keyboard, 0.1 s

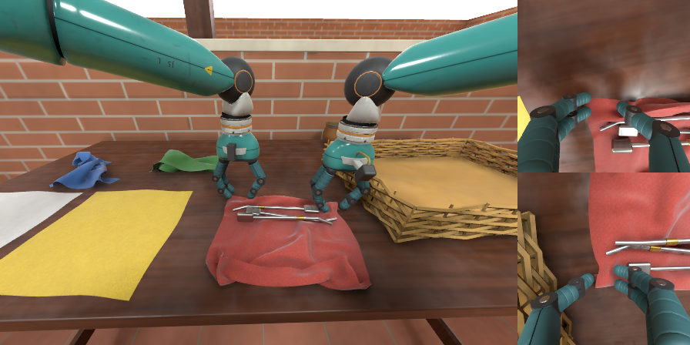R 167 242 302, -2 100 1, -100 -2 4, 28, tips 0 -23 145, 12 22 146, -12 22 146. L -45 239 341, -1 100 1, 98 1 -21, 36, tips 0 27 146, 12 -26 147, -12 -26 147. Base. Head 0 29. Camera 259, 0 48 88, 100 0 0

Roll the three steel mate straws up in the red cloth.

R> a1 f2 L> x1
